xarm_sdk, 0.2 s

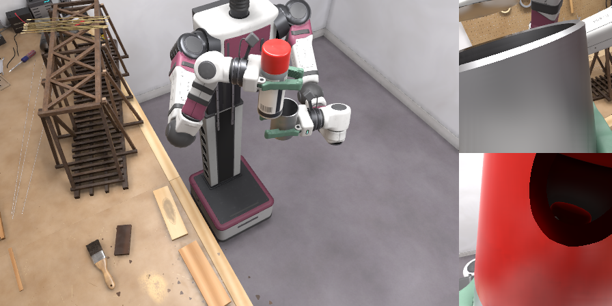R 499 -105 639, 64 77 -1, 77 -64 0, 20. L 445 -132 439, -35 -94 1, -94 35 0, 54. Camera 989 -559 1216, -52 29 -80, 49 87 0
right.set_servo_cartesian([499.0, -105.3, 639.3, -165.2, -89.5, 35.5])
right.set_gripper_position(171)
left.set_servo_cartesian([445.2, -131.9, 438.6, -16.0, -89.6, 85.8])
left.set_gripper_position(459)

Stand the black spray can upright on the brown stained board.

right.set_servo_cartesian([509.1, -148.0, 620.0, -162.4, -89.5, 24.9])
right.set_gripper_position(99)
left.set_servo_cartesian([444.0, -132.8, 439.2, -38.1, -89.8, 107.9])
left.set_gripper_position(380)
